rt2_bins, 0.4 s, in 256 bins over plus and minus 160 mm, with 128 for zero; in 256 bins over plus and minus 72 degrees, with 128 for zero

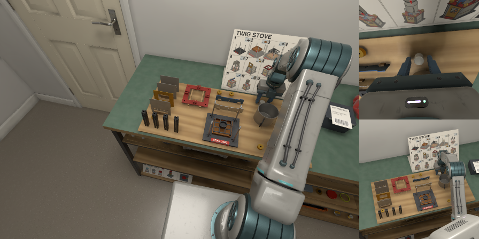R 657 -134 37, 0 0 -100, -4 -100 0, 43. Camera -5 164 709, 57 11 -81, 19 -98 0

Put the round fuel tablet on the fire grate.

0 128 128 128 128 128 128 187
